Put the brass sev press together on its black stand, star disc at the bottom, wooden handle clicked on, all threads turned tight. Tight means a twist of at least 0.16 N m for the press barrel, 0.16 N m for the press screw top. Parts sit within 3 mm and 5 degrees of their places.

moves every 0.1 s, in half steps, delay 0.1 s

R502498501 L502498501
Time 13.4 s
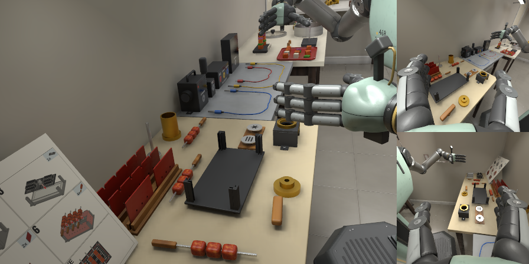C527 R565552528481517403402497519126t500425645i523574647m500574647r477574647e647579605 L545554379458507591591500542126t500576645i523426647m500426647r477426647e645576332

B500502497
B499509489
B498518477
B497528465
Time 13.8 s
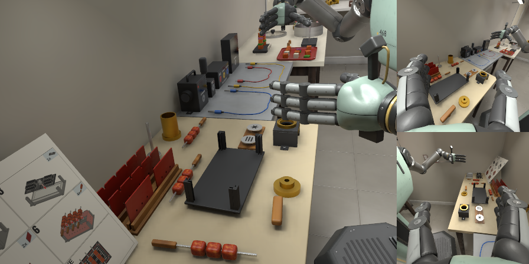C527 R567552529479517404402497521126t500425645i523574647m500574647r477574647e649579603 L543553380460507592592500540126t500576645i523426647m500426647r477426647e643576331

B496536456
R504498493 B495544446
B496549439
B496554432
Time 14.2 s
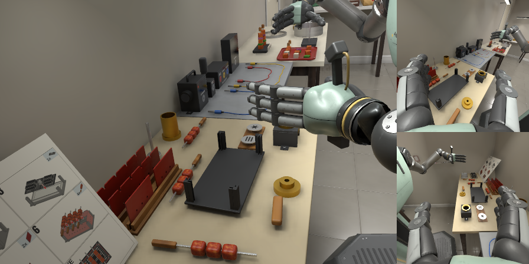C527 R578551524465517408406497535126t500425645i523574647m500574647r477574647e668579589 L533554380474507596597500526126t500576645i523426647m500426647r477426647e627576319

B496559426
B496561424
B496563421
B495564420
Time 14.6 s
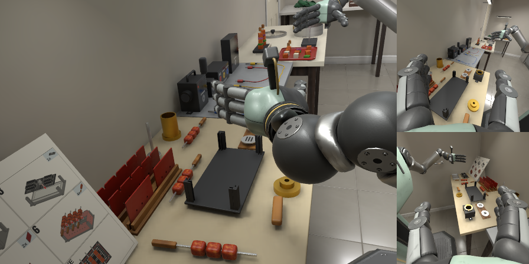C527 R593552515446517418416497555126t500425645i523574647m500574647r477574647e694579559 L518554385496507600600500504126t500576645i523426647m500426647r477426647e597576304

B495560425
B496559426
B496553433
B496549438
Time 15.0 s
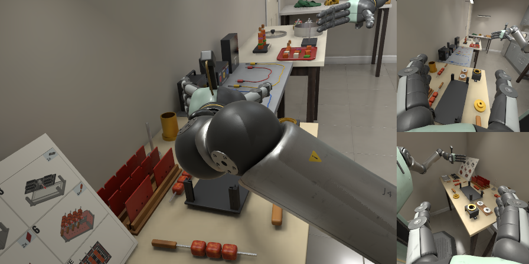C527 R606551501429517432431497572126t500425645i523574647m500574647r477574647e715579522 L504554392519507598598500481126t500576645i523426647m500426647r477426647e562576296

B496542447
B497535456
B497526467
B498518477
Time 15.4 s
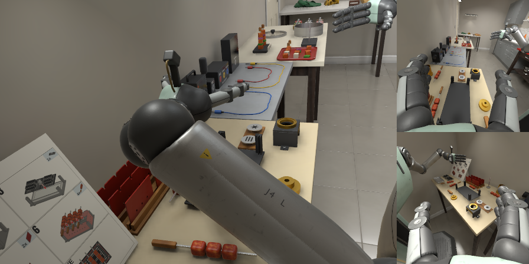C527 R613551491419517444442497582126t500425645i523574647m500574647r477574647e725579493 L495554399533507594594500467126t500576645i523426647m500426647r477426647e537576295

B499508489
hold
hold
hold
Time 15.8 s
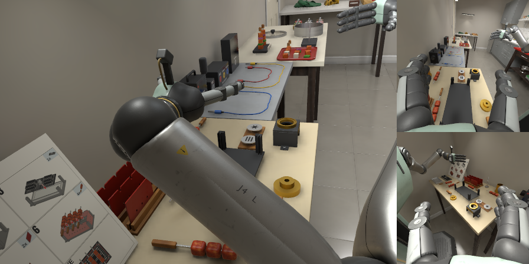C527 R615552490418517446445497583126t500425645i523574647m500574647r477574647e726579485 L494554401536507593593500464126t500576645i523426647m500426647r477426647e530576296

hold
hold
hold
hold
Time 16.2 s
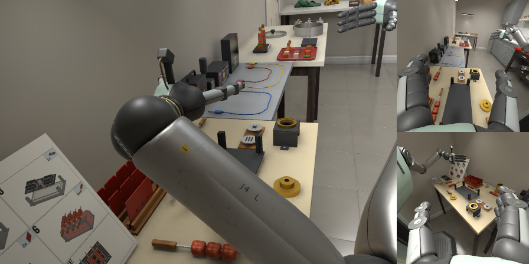C527 R615552490418517446445497583126t500425645i523574647m500574647r477574647e726579485 L494554401536507593593500464126t500576645i523426647m500426647r477426647e530576296

hold
Li500499500r500499500
Li500494497r500494497
Li500484492r500484492
Li500480489r500480489
hold
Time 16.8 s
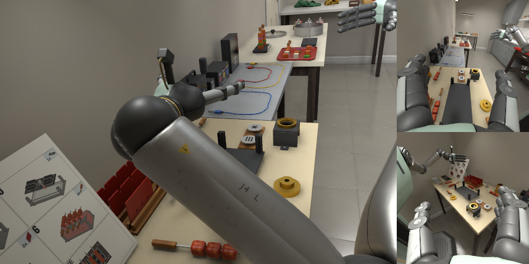C527 R615552490418517446445497583126t500425645i523574647m500574647r477574647e726579485 L494554401536507593593500464126t500576645i523421644m500426647r477421644e530576296

Li500487491r500487491
Li500490492r500490492
hold
hold
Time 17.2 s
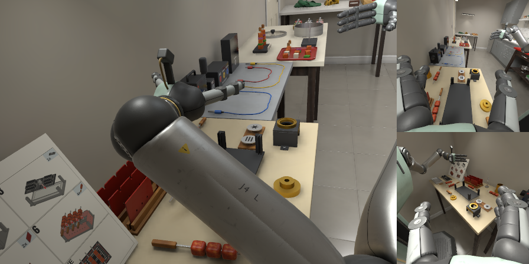C527 R615552490418517446445497583126t500425645i523574647m500574647r477574647e726579485 L494554401536507593593500464126t500576645i523402633m500426647r477402633e530576296

hold
L502500501
L503500504
L503502508501502498500
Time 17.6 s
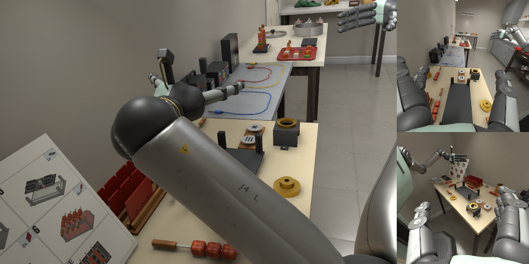C527 R615552490418517446445497583126t500425645i523574647m500574647r477574647e726579485 L494554401536507593593500464126t500576645i523398630m500426647r477398630e530576296

L504504513502502496500e494510512
L504508518500502496500e492512516
L504508522500504496500e490512520
L506508528501504494500e486510522
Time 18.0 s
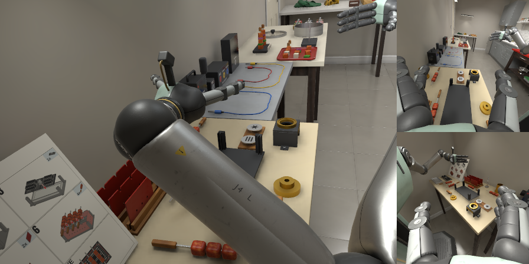C527 R615552490418517446445497583126t500425645i523574647m500574647r477574647e726579485 L494555405538506592593497463126t500576645i523398629m500426647r477398629e529578298

L510510534501504494500e487514525
L511512539501506494500e484514528
L513512545501508494500e481514533
L517512551499508493500e478512538
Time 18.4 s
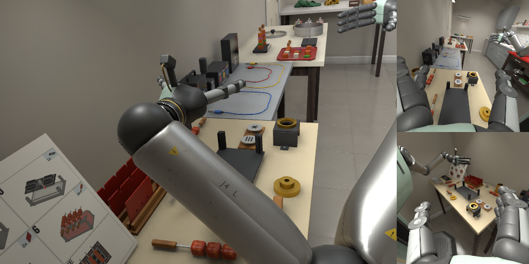C527 R615552490418517446445497583126t500425645i523574647m500574647r477574647e726579485 L496558413542503591591493458126t500576645i523398629m500426647r477398629e526581303

L520512557498510495500e477510542
L526512560498510495500e473508545
L530510565496512496500e473506549
L536508567496514496500e470502554
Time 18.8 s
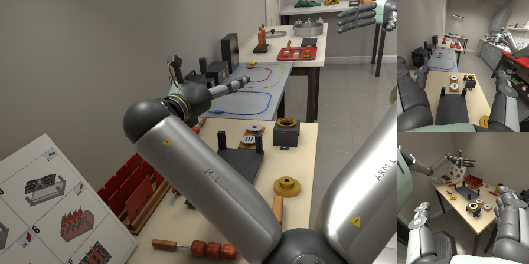C527 R615552490418517446445497583126t500425645i523574647m500574647r477574647e726579485 L501561426549503587587488452126t500576645i523398629m500426647r477398629e521583312

L538508571495514497500e469498556
L544508574494514499500e468494558
L548508574491514500500e469490561
L552508574489516504500e468482562
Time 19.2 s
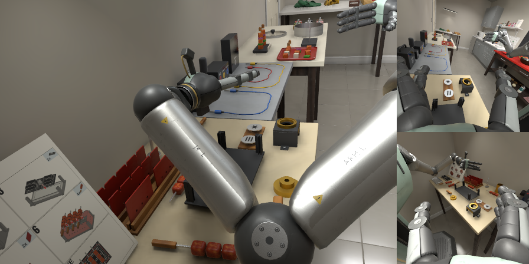C527 R615552490418517446445497583126t500425645i523574647m500574647r477574647e726580485 L510563442559505581580484443126t500576645i523398629m500426647r477398629e514582324

L556508571488516505500e468476564
L556510566487516509500e470472563
L556512562486514511500e470466563
L555516559485514512500e471458562
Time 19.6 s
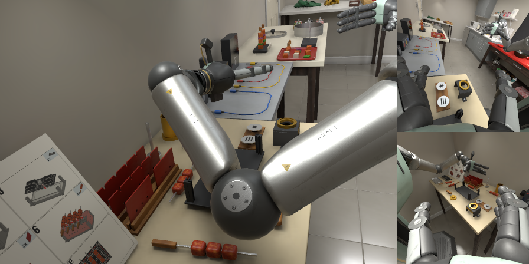C527 R615552490418517446445497583126t500425645i523574647m500574647r477574647e726579485 L522566457568516572574482435126t500576645i523398629m500426647r477398629e508578338

L554518552484514514500e474454561
L549520545482512518500e476448557
L543522540481510520500e479444554
L534526535482508522500e483440552
